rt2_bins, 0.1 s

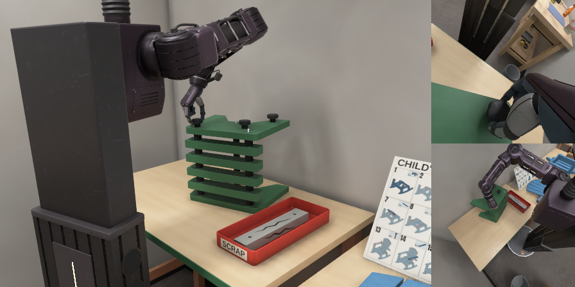R 424 38 1041, 23 -11 -97, -87 42 -26, 19, tips 12 17 104, 13 61 105, 5 37 60, -8 34 53, -18 33 48. Base. Camera -625 -671 1290, 83 50 -26, 51 -86 -4

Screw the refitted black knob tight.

0 128 128 128 128 128 85 240 128 128 128 128 128 128 128 128 128 128 128 127 128 128 127 128 128 128
